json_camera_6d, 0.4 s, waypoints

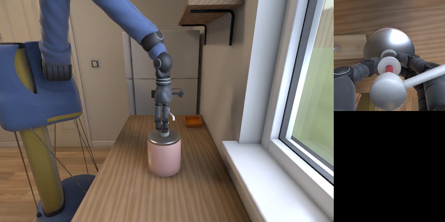R -13 61 799, 1 94 34, -14 34 -93, 30, tips 0 -29 176, 15 23 178, -15 24 178. Base. Camera 548, -1 -94 -34
{"arm": {"position": [-0.013, 0.061, 0.799], "rotation": [0.990, 0.043, -0.138, -0.144, 0.335, -0.931], "gripper": 0.030, "thumb": [0.000, -0.029, 0.176], "index": [0.015, 0.023, 0.178], "middle": [-0.015, 0.024, 0.178]}, "base": [0.000, 0.000, 0.000]}

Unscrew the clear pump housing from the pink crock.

{"arm": {"position": [-0.013, 0.060, 0.798], "rotation": [0.829, -0.193, 0.525, 0.560, 0.274, -0.782], "gripper": 0.015, "thumb": [0.000, 0.003, 0.163], "index": [0.015, -0.001, 0.168], "middle": [-0.015, 0.000, 0.168]}, "base": [0.000, 0.000, 0.000]}
